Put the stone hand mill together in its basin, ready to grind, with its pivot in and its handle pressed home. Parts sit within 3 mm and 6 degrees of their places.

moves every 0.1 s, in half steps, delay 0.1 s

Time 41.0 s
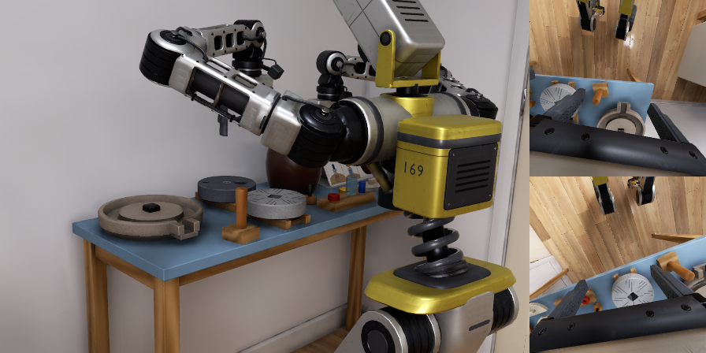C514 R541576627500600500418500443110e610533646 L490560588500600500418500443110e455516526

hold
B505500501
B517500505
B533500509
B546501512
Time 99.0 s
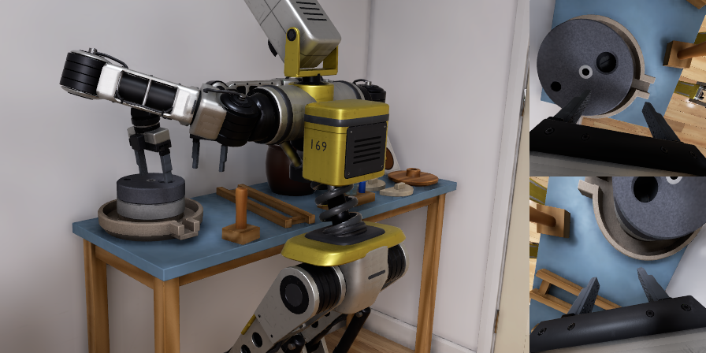C514 R468600667493599489401494512054e541545701 L439596622509599511572501431083e413522552

R599546540511432497500 L617500491484502512493e527446599
R590556535509438498500 L617500489484502512500e540450613
R579558530509446498500 L615500490486502513500e551454616
R560556523509460498500 L606500492487502511500
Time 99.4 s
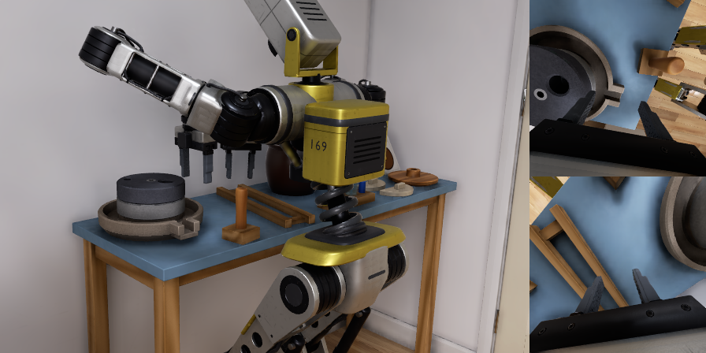C514 R488610676498600495407496464052e558549704 L464596620499600500571501430076e422511575

R539548515506472500500 L593500493487502509500
R523536508502484499500 L572500495490500508500
R511524505500494500500e506500500 L552500498495500505500
R503514503500498500500e500496500 L530502498498500501500
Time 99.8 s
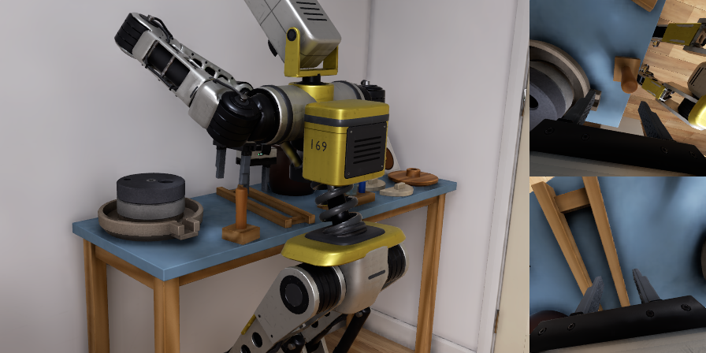C514 R496620678499600498415498447052e563551705 L483596619491599491570500429076e434507593

R499506502e500500500 L513506499
R498502499e498504499 L504506501500500500500
L501506502
hold
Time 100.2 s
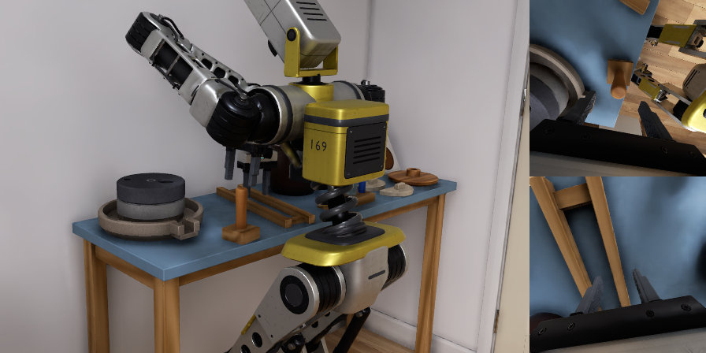C514 R496621679499600499415498447052e563551705 L486597619490599491570500429076e435507595

hold
hold
R500504500
R502510501502500499500
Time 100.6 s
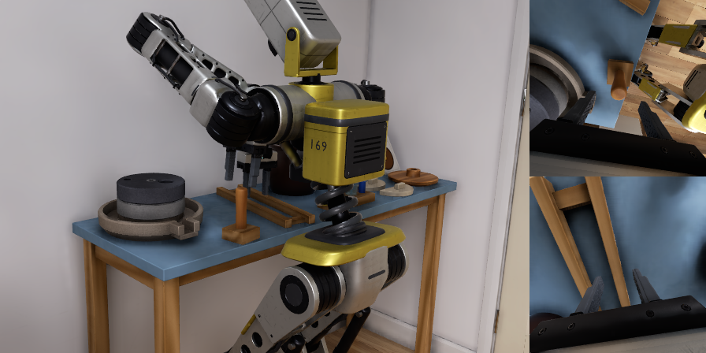C514 R496622679499600499415498447052e563551704 L486597619490599491570500429076e435507595

R502522501
R500534500501500498490
R500540500501500498500
R500538500
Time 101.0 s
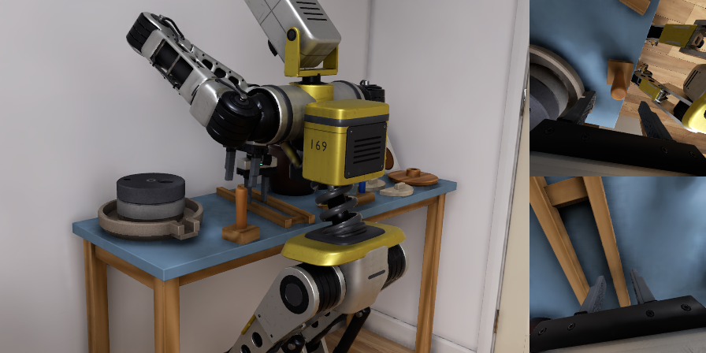C514 R496628679500600500415500447042e561554704 L486597619490599491570500429076e435507595

R499526502
R500514500
hold
hold
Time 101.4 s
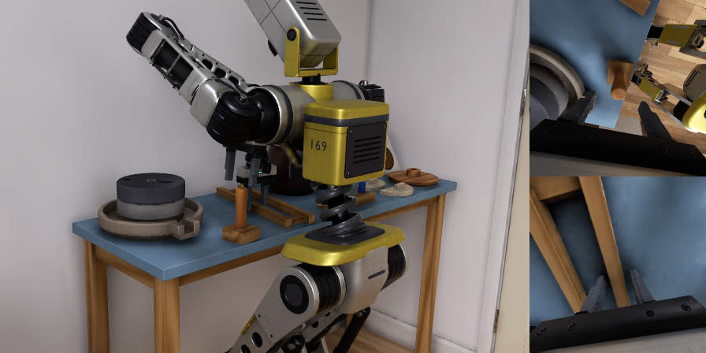C514 R496632679500600500415500447042e561556704 L486597619490599491570500429076e435507595

R500500500500500500460
R500500500500500500460
R500500500500500500464
hold
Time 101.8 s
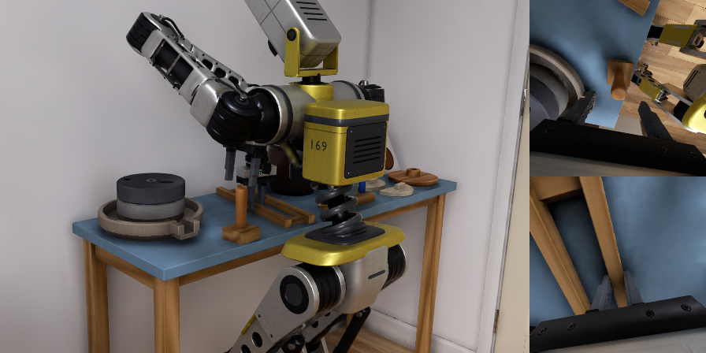C514 R496632679500600500415500447022e561556704 L486597619490599491570500429076e435507595

hold
R499500498
R497500495500498500500
R491500489500492500500
R484500481500486500500
R480500476500484500500
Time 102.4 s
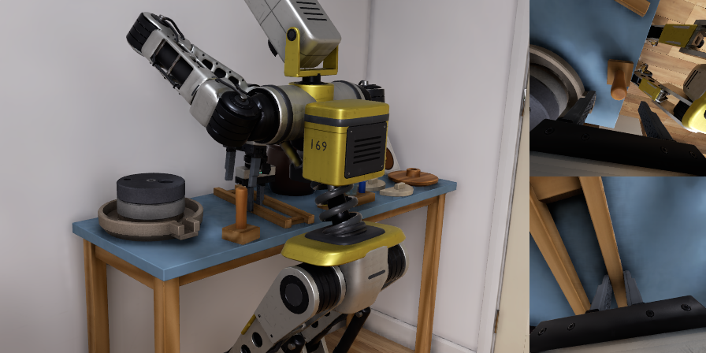C514 R495632677500600500418500442022e558557704 L486597619490599491570500429076e435507595

R478500473500482500500
R480500476500484500500
R483500479500486500500
R489500487500490500500
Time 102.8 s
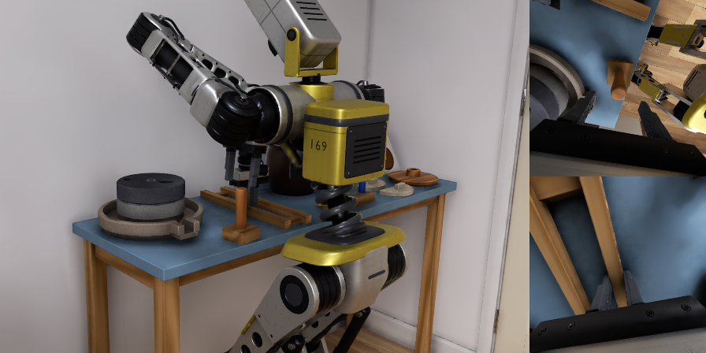C514 R490632671500600500426500433022e552557703 L486597619490599491570500429076e435507595

R494500492500494500500
hold
hold
hold
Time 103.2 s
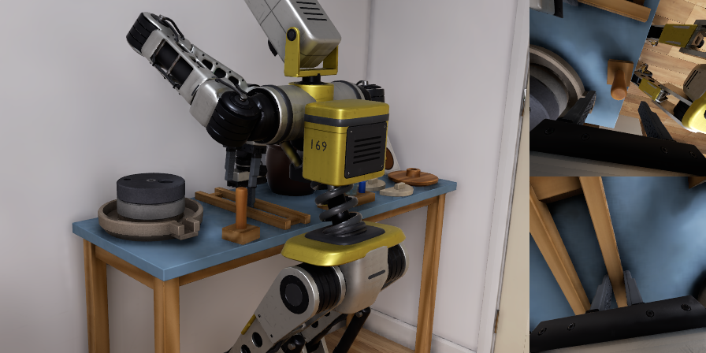C514 R489632670500600500427500431022e551557703 L486597619490599491570500429076e435507595

R500500500500500500524
hold
hold
hold
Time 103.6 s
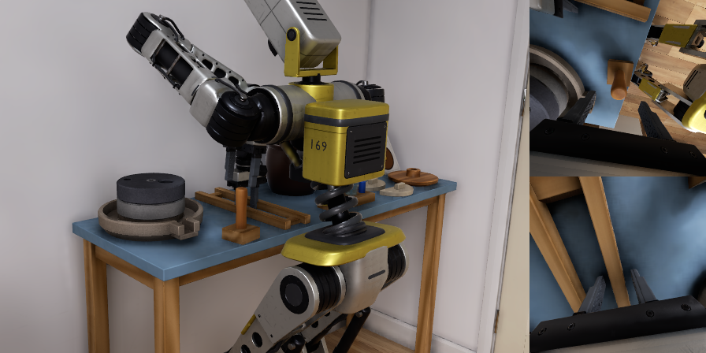C514 R489632670500600500427500431046e551557703 L486597619490599491570500429076e435507595

R500498500500500500505
R500494500
R500482500500500500509
R500464500
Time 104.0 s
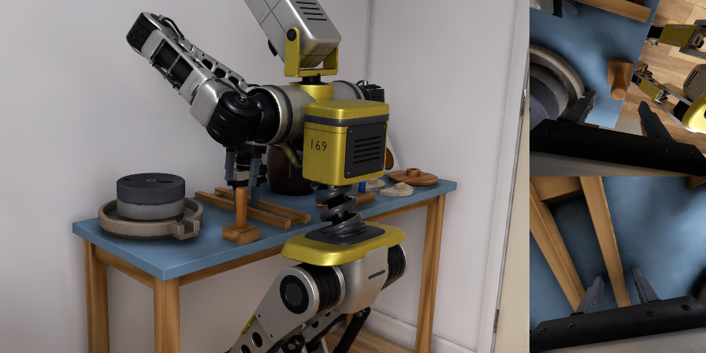C514 R489630670500600500428500431060e551557703 L486597619490599491570500429076e435507595

R504448501500500500510
R509434505
R523424508500500500510
R540422513
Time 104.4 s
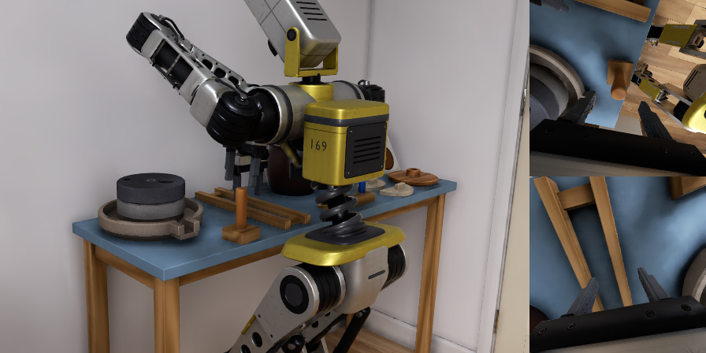C514 R492616671500600500428500431080e555550704 L486597619490599491570500429076e435507595

R555428519500500500510e563458503
R564436524
R563452521501500498510
R555470519
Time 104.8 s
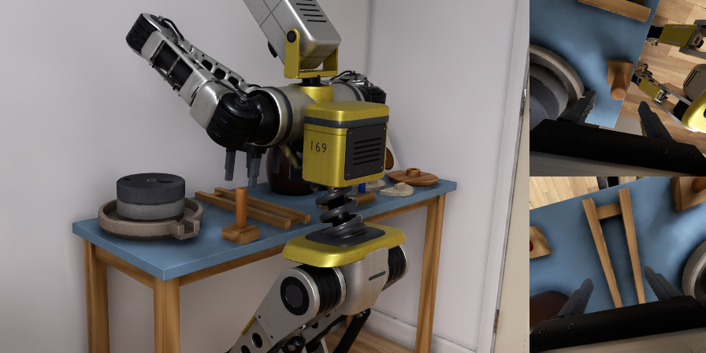C514 R505602676499600501428500431100e571543704 L486597619490599491570500429076e435508595

R539486515499500498510
R525494509
hold
R503500503
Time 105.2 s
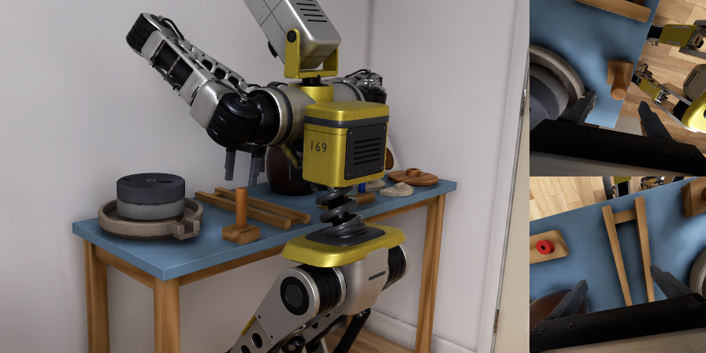C514 R511600678500600500428500431110e578542703 L486597619490599491570500429076e435508595

hold
hold
hold
L500502500
L500508500500500500480
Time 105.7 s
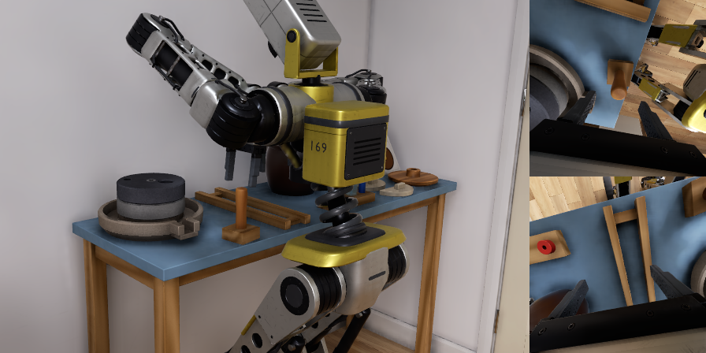C514 R511600678500600500428500431110e578542703 L486597619490599491570500429076e435508595

L502522501
L502534501
L502546501e509514527
L500556500
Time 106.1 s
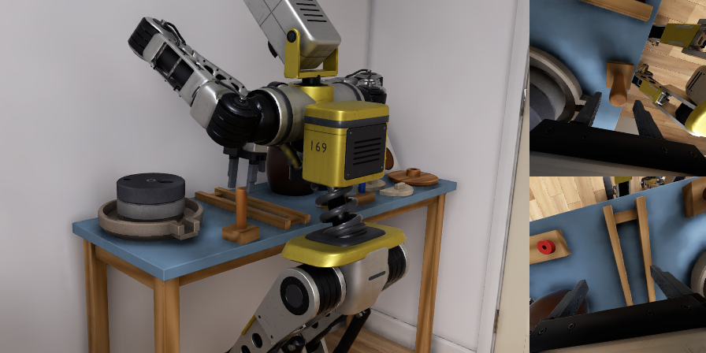C514 R511600678501600500428500431110e578542703 L486604619490599491570500429056e436510599

L500562500
L500560500
L500550500
L500540500500500500500
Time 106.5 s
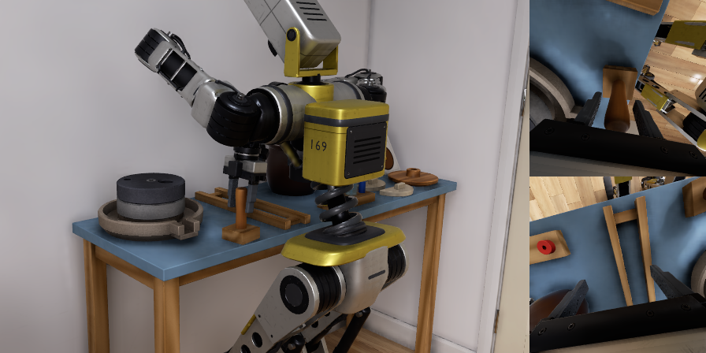C514 R511601678501600500428500431110e578542703 L486617619490599491570500429056e438517606

L500526500
L500512500
hold
hold
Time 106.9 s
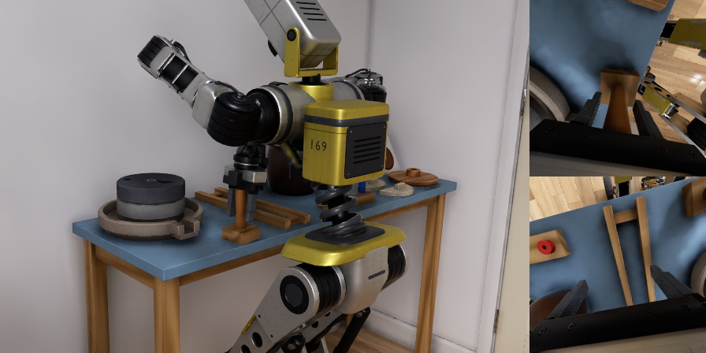C514 R511601678501600500428500431110e578542703 L486621619490599490570500429056e439520607

L500500500500500500460
L500500500500500500460
L500500500500500500460
hold
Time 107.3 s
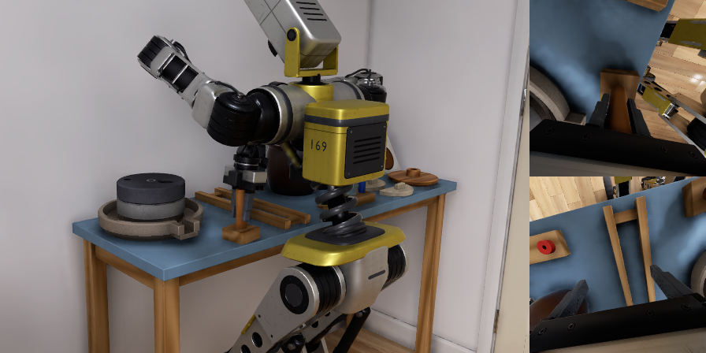C514 R511601678501600500428500431110e578542703 L486621619490599490570500429030e439520607

hold
L500496500
L500488500
L500472500
L500460500
L498454499
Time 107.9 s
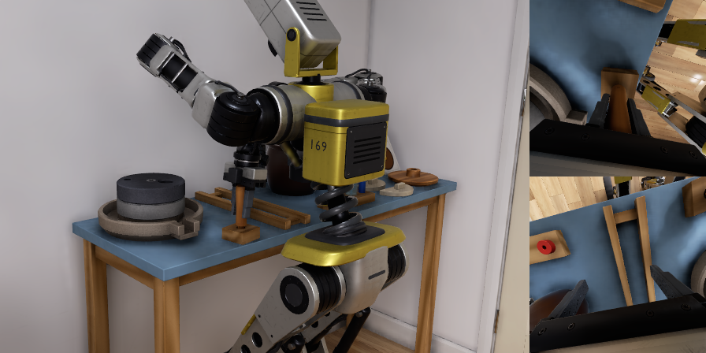C514 R511601678501600500428500431110e578542703 L486616619490599491570500429030e438516605

L500456500
L500470500
L500484500
hold
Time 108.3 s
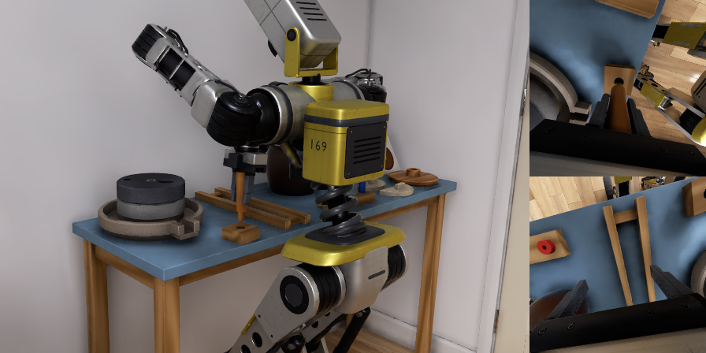C514 R511601678501600500428500431110e578542703 L486609619490599491570500429030e437513601

hold
hold
L500492500
L500482500
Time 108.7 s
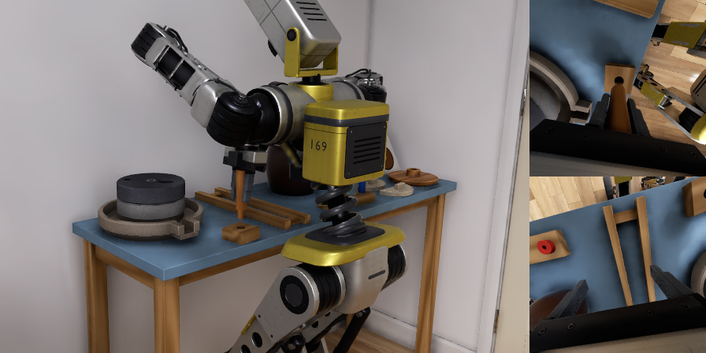C514 R511601678501600500428500431110e578542703 L486607619490599490570500429030e436512601

L493460502e494476476
L482440505e487468457
L459428512
L436426520
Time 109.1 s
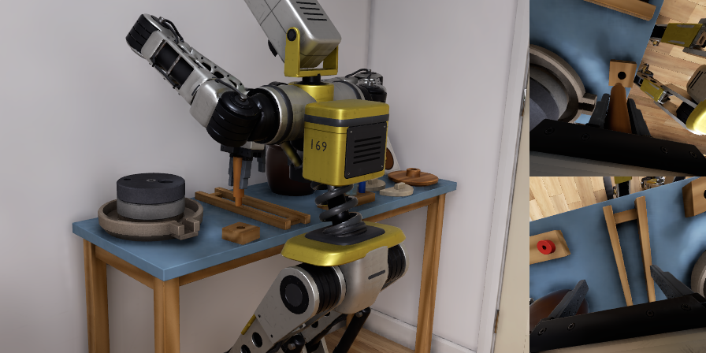C514 R511601678500600500428500431110e578542703 L482596620490599491570500429030e433507592

R498500499 L416438525
L405454528
L400474531
L398488532e473516462
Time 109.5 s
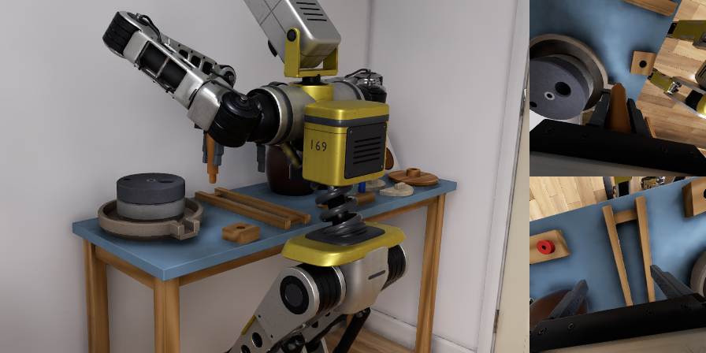C514 R511601678500600500428500431110e578542703 L462585626491599490570500429030e424508578

L396496530e477518471
L398500530e479520478
L398502532e483522485
L398502532e488520492
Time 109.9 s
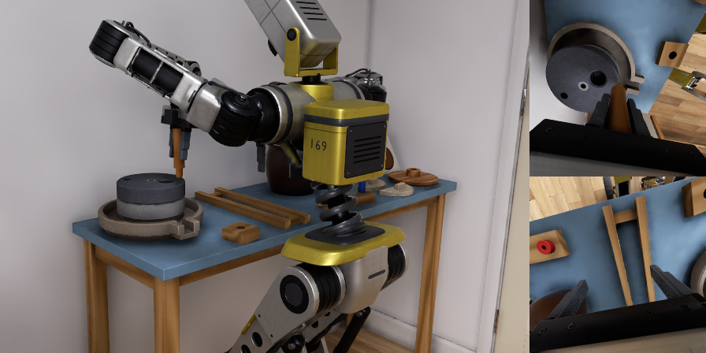C514 R511601678501600500428500431110e578542703 L439585633491599490570499429030e420513573

L400500531e490520499
L405500530e492520506
L414500526e495516509
L425500523
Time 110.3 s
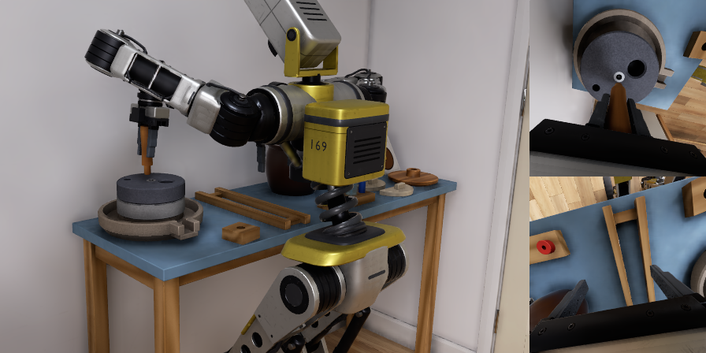C514 R511601678501600500428500431110e578542703 L419585639491599490570499429030e418517573

L445500518
L463502513
L479506507
L491512502
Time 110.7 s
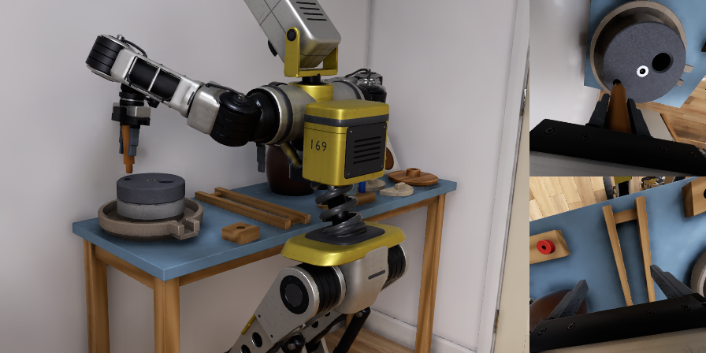C514 R511601678501600500428500431110e578542703 L410585642491599490570500429030e418519576

L498512501
L500508500501500498500
hold
L500502500
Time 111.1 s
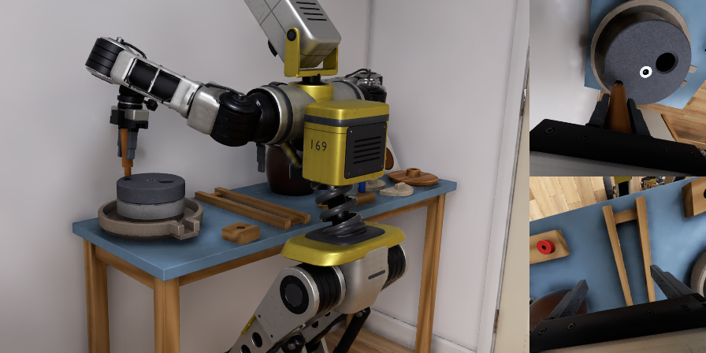C514 R511601678501600500428500431110e578542703 L409587642491599490570499429030e417520576

hold
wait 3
L500502500
L500506500
L501512498
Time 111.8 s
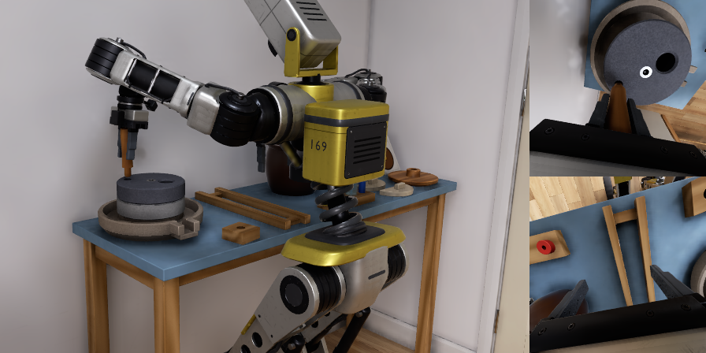C514 R511601678501600500428500431110e578542703 L409588642491599491570499429030e417521576

L501516498
L500520500
L500524500
L500526500
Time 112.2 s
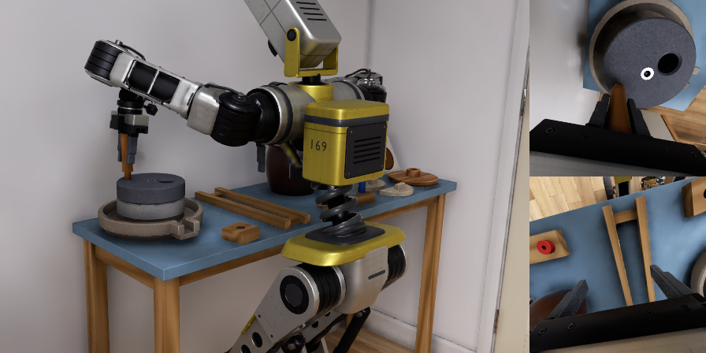C514 R511601678501600500428500431110e578542703 L409591642491599490570499429030e416523576

L501528498
R500500500 L501530498
L501534496498500499500
L500538494496500499500
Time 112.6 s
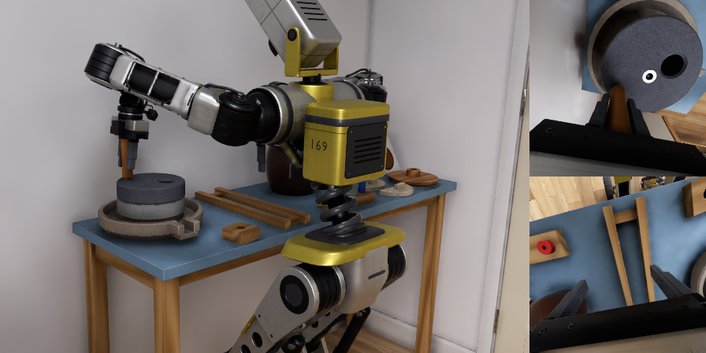C514 R511600678500600500428500431110e578542703 L409595642491599491570500429030e416524576

L500534492
L502530492
hold
hold
